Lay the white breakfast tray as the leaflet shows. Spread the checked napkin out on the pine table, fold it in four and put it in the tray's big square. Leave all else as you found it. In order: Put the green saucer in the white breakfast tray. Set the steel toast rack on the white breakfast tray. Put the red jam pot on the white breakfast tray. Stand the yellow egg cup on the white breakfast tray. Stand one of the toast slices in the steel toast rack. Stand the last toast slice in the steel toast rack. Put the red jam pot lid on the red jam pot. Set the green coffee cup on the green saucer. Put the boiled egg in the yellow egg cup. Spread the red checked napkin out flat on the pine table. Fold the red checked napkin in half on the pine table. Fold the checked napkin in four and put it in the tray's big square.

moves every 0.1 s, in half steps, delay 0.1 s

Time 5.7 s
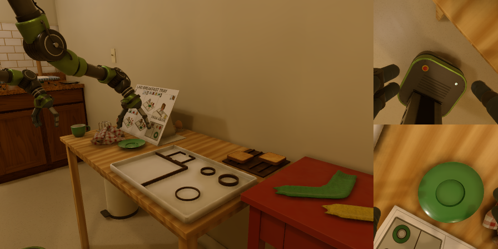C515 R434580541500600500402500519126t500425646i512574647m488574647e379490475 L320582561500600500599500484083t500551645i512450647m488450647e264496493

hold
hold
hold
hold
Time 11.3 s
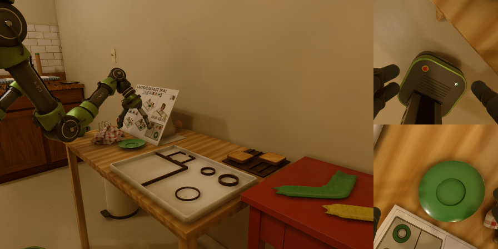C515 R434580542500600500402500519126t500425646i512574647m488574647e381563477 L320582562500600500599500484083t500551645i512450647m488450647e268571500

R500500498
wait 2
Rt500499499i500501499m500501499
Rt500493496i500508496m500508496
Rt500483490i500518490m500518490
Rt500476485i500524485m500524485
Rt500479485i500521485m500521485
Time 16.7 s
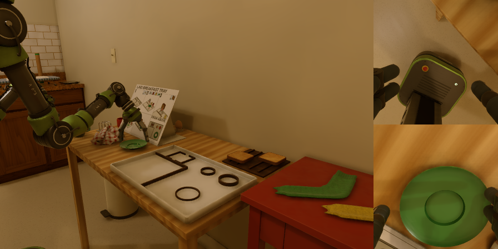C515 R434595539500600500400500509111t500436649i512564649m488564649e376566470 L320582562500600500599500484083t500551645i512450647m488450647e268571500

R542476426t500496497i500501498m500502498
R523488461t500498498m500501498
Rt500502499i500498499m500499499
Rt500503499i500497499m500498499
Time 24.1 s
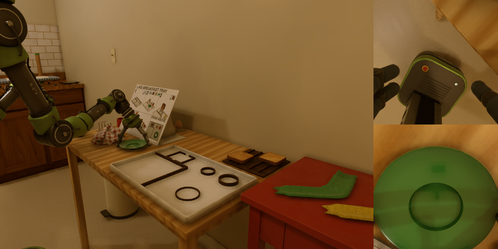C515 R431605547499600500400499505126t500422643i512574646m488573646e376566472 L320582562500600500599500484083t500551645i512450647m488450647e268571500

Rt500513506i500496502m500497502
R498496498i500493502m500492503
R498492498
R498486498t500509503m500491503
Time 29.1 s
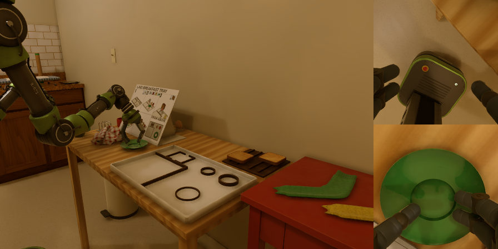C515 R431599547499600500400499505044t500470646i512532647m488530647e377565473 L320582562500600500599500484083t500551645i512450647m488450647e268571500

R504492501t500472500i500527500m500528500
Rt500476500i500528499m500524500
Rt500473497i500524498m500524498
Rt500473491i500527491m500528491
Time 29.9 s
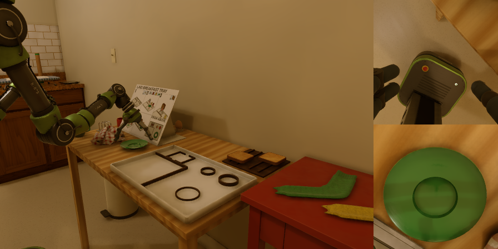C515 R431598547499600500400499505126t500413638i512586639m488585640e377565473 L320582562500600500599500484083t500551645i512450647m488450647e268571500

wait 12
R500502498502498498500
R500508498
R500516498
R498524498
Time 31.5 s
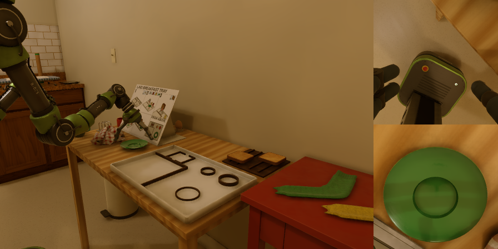C515 R431599547500600500400500505126t500411637i512587638m488588638e377565473 L320582562500600500599500484083t500551645i512450647m488450647e268571500

R498524498
R498520498
R500512500
hold
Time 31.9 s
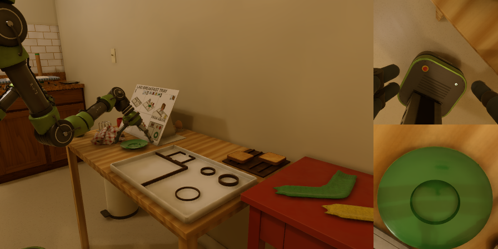C515 R431603547500600500400500504126t500411637i512587638m488588638e376566472 L320582562500600500599500484083t500551645i512450647m488450647e268571500

hold
R500498498
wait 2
R500500498
R500504498
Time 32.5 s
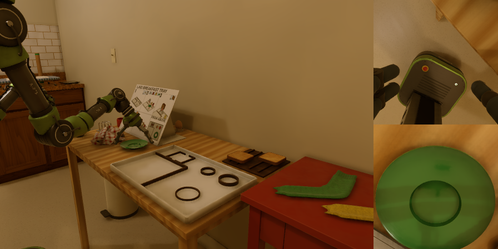C515 R431603547500600500400500504126t500411637i512587638m488588638e376566472 L320582562500600500599500484083t500551645i512450647m488450647e268571500

R500508498
R500512498
R498512498
R498512498
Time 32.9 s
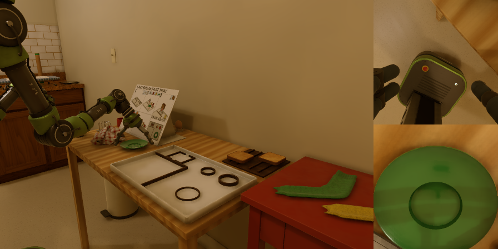C515 R431605547500600500400500504126t500411637i512587638m488588638e376566472 L320582562500600500599500484083t500551645i512450647m488450647e268571500

R498512498
R500512498
hold
hold
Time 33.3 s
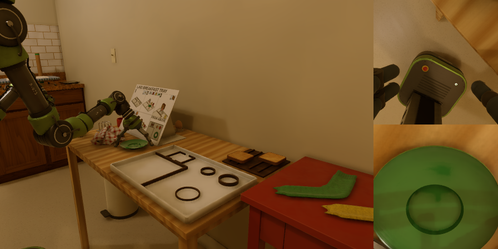C515 R431607547500600500400500504126t500411637i512587638m488588638e376566471 L320582562500600500599500484083t500551645i512450647m488450647e268571500

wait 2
R500500498
R500502500
hold
R500504500
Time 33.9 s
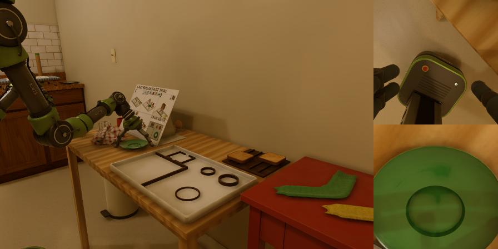C515 R431608547500600500400500504126t500411637i512587638m488588638e376566471 L320582562500600500599500484083t500551645i512450647m488450647e268571500

R498504498
R498504498
R498504498
R500506498500502500500
R500498498500500500500
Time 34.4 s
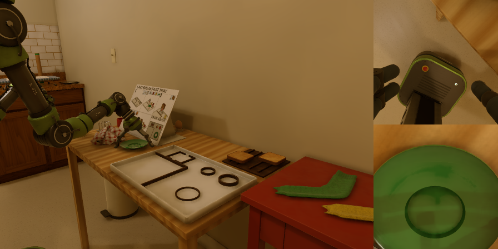C515 R431608547500600500400500504126t500411637i512588638m488588637e376566471 L320582562500600500599500484083t500551645i512450647m488450647e268571500

hold
Rm500500501
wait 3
R500496498500502500500t500504502i500498502m500495503
R500492498t500506504i500495504m500493505
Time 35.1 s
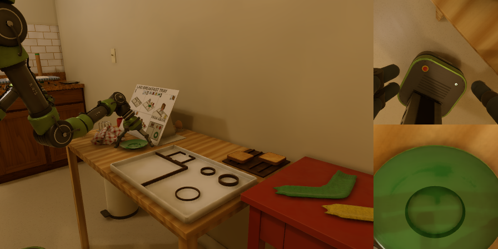C515 R431608547500600500400500504126t500411637i512588638m488588638e376566471 L320582562500600500599500484083t500551645i512450647m488450647e268571500

R500488500m500493505
R498486500i500493504m500493504
Rt500504503i500493504m500491505
Rt500504503i500494504m500492504
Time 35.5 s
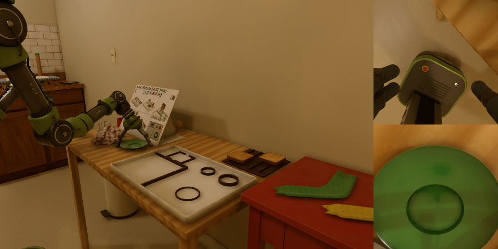C515 R431607547500600500400500505126t500416640i512582642m488581643e376566472 L320582562500600500599500484083t500551645i512450647m488450647e268571500

R500496498t500505503i500495503m500494503
Rt500507504i500494503m500494502
Rt500501501i500493502m500494501
Ri500494501m500500501
Rt500506502i500499500m500499500
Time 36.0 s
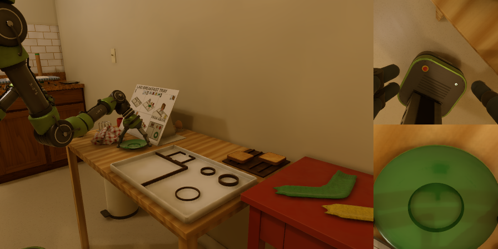C515 R431606547500600500400500505126t500420643i512574646m488573646e376566472 L320582562500600500599500484083t500551645i512450647m488450647e268571500

Rt500511504i500499501m500497501
Rt500511505i500498502m500495502
Rt500508503i500494502m500494502
Ri500493503m500493503
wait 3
R500496498
R500494498
R500488498
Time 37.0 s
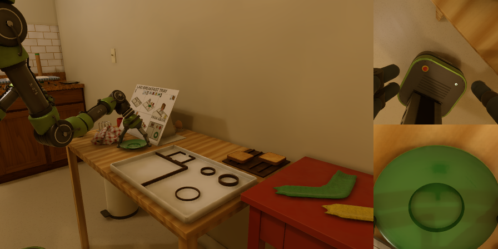C515 R431606547500600500400500505126t500423644i512575646m488574646e376566472 L320582562500600500599500484083t500551645i512450647m488450647e268571500

R500484500
R500482500
R498484500
hold
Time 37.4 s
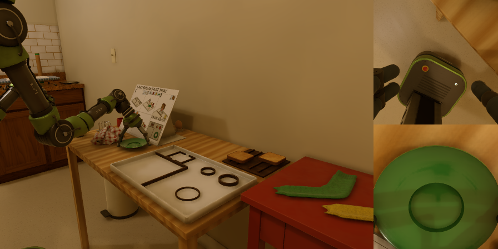C515 R431604547500600500400500505126t500423644i512575646m488574646e376566472 L320582562500600500599500484083t500551645i512450647m488450647e268571500

hold
R500496498
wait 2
R500492498
R499486496
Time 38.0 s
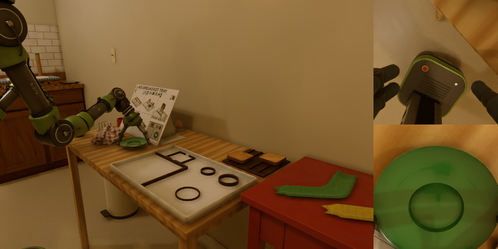C515 R431603547500600500400500505126t500423644i512575646m488574646e377566472 L320582562500600500599500484083t500551645i512450647m488450647e268571500

R504476489500502500500
R512470477
R524464456500506500500
R538464435500508500500
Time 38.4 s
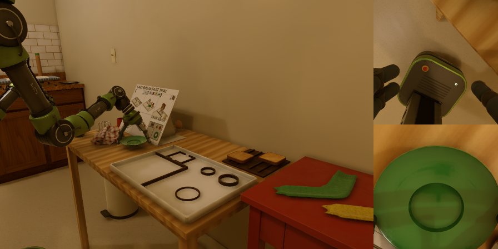C515 R432600546500600500400500506126t500423644i512575646m488574646e377566472 L320582562500600500599500484083t500551645i512450647m488450647e268571500

R551466412500510500500
R560472396500512500500
R566478384498512498500
R570482382498514498500t500506503i500495502
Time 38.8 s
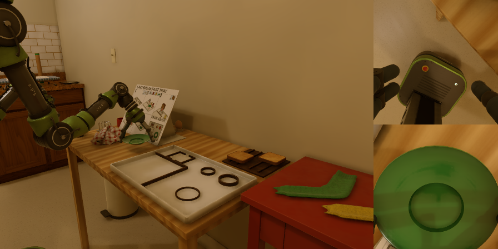C515 R439595534500600500401500510126t500423644i512574646m488574646e377567467 L320582562500600500599500484083t500551645i512450647m488450647e268571500

R571484379498514498500
R571486379500514500500
R571488377500514498500
R569490378500514498500
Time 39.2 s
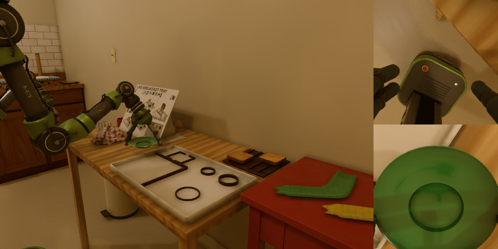C515 R450593515500600500402500518126t500423645i512574646m488574647e378569460 L320582562500600500599500484083t500551645i512450647m488450647e268571500

R569492378498514498500
R571492377498514498500
R571494377498512500500
R571494377498512498500
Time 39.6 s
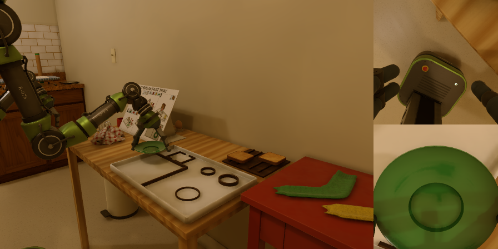C515 R461592496500600500403500525126t500423645i512574646m488574647e379569455 L320582562500600500599500484083t500551645i512450647m488450647e268571500

R571496377500514498500
R569498378500514498500
R569500378500514498500
R569502378498514498500
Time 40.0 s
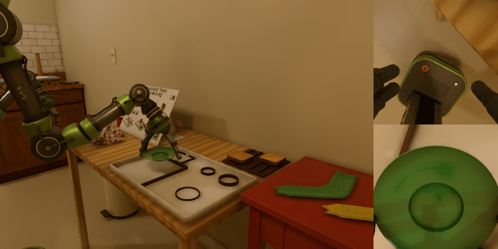C515 R472591476500600499405500532126t500423645i512574646m488574647e382569451 L320582562500600500599500484083t500551645i512450647m488450647e268571500

R571504379498514498500
R569504380498514498500
R569508380498514498500
R567510380498514498500
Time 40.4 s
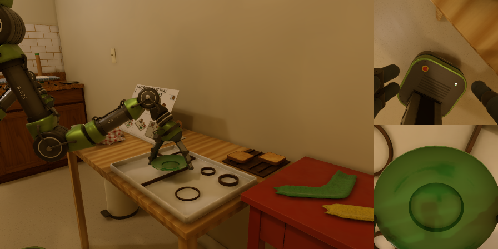C515 R484592457500600499408501540126t500423645i512574646m488574647e388567448 L320582562500600500599500484083t500551645i512450647m488450647e268571500

R561516390500512500500
R554522403500510500500
R541526428500508498500
R526528450
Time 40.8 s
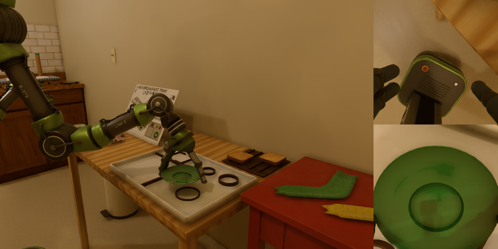C515 R494595439500600499411500546126t500423645i512574646m488574647e396565444 L321582562500600500599500484083t500551645i512450647m488450647e268571500

R515524472
R505520487
hold
hold
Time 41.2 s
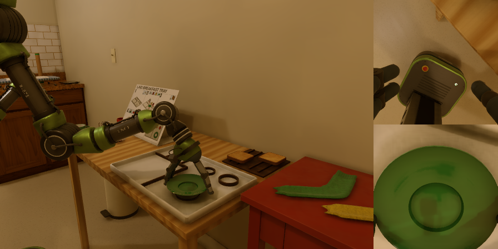C515 R498600432500600498412501548126t500423645i512574646m488574647e398564443 L321582562500600500599500484083t500551645i512450647m488450647e268571500

R498500498
Ri500496501m500493502
hold
hold
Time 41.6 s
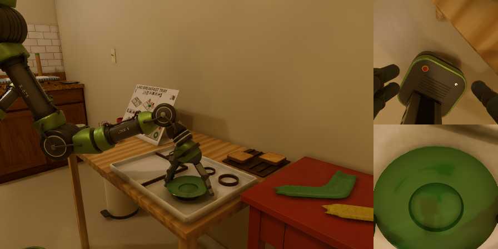C515 R498601432501600498412501548126t500423645i512574646m488573647e398564443 L321582562500600500599500484083t500551645i512450647m488450647e268571500

hold
hold
R496496501
hold
hold
R496496501
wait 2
R498498500
R498502500
R498506500
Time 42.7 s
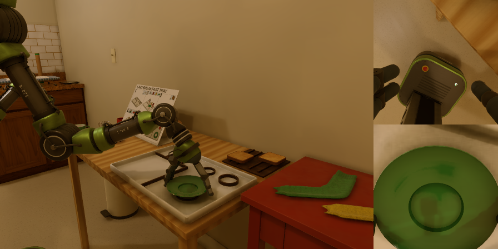C515 R497601432501600498412501548126t500423645i512574646m488573646e397564443 L321582562500600500599500484083t500551645i512450647m488450647e268571500

R496508501
R496510501
R498510500
R498510500
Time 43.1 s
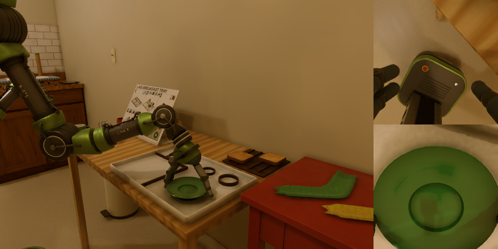C515 R497602432500600498412501548126t500423645i512574646m488573646e397565443 L321582562500600500599500484083t500551645i512450647m488450647e268571500

R498508500
R498506498
hold
hold
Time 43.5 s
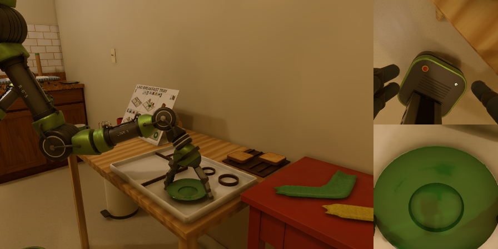C515 R497604432501600498412502548126t500423645i512574646m488574646e397565443 L320582562500600500599500484083t500551645i512450647m488450647e268571500

R498496500
Rt500506502m500492503
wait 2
R498498498
hold
Rt500503501i500498501m500496501
Rt500500501i500501500m500500501
Rt500499499i500502500m500502500
Rt500498499i500503499m500503499
Rt500497497i500503498m500503498
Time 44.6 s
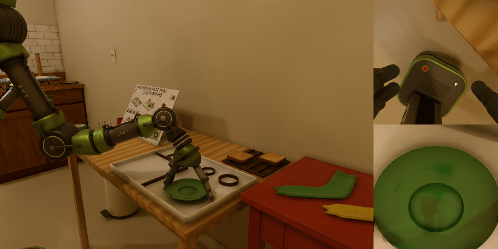C515 R497604432501600498412501548126t500421644i512576646m488576646e397565443 L321582562500600500599500484083t500551645i512450647m488450647e268571500

Rt500493496i500507496m500508495
Rt500495497i500506496m500507496
Rt500498499
Rm500501499
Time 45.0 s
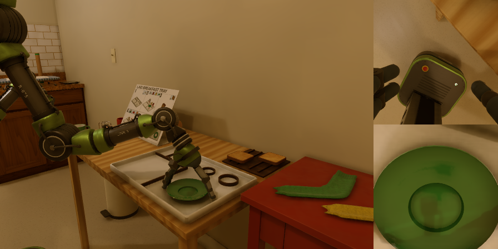C515 R497604432501600498412501548126t500416640i512582642m488582642e397565443 L321582562500600500599500484083t500551645i512450647m488450647e268571500

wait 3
R498496500
R498494500
R498484500
R498472498
R498458498
